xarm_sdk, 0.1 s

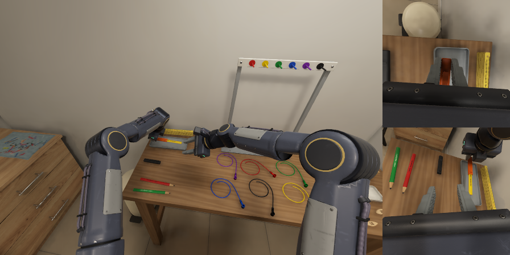R 562 114 183, 22 76 -61, 90 7 42, 40. L 713 332 76, 28 37 -88, 96 -7 28, 18. Camera 59 14 708, 77 12 -63, 15 -99 0
right.set_servo_cartesian([562.4, 114.2, 182.6, 145.2, -42.3, 119.7])
right.set_gripper_position(307)
left.set_servo_cartesian([712.6, 331.6, 76.3, 162.6, -22.0, 92.6])
left.set_gripper_position(139)

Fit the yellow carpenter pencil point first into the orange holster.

right.set_servo_cartesian([562.7, 114.0, 182.8, 145.2, -42.3, 119.7])
left.set_servo_cartesian([736.7, 328.6, 67.1, 163.2, -21.9, 90.8])
left.set_gripper_position(0)
